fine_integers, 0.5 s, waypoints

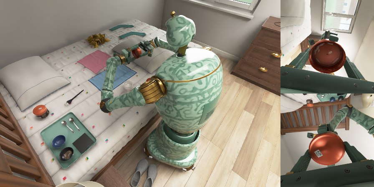R 528 9 344, 0 100 0, -99 0 -13, 88. L 528 16 341, -1 -100 -1, -12 -1 99, 88. Base. Camera -158 587 923, 48 -44 -76, -65 -76 2
52767,850,34366,-12678,11145,11125,8848,52751,1566,34083,15745,-1025,927,8843,0,0,0

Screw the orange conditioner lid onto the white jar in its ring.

52652,890,34312,-12707,11138,11124,6464,52813,1564,34110,15752,-953,987,11000,-1,-3,0
